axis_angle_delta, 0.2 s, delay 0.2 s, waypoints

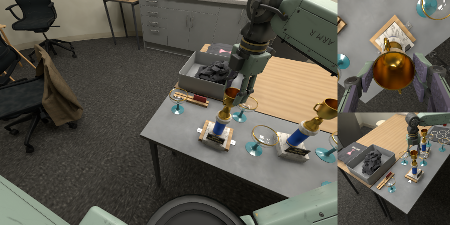R 662 1 1017, 0 -1 -100, -68 -73 1, 55. Base. Camera 227 34 1338, 61 29 -74, 43 -90 0

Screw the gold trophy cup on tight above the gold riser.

position: 0.0 0.0 -0.1; rotation: 0.00 0.00 -1.00 27.0; gripper: 4.6
base: 0.0 0.0 0.0
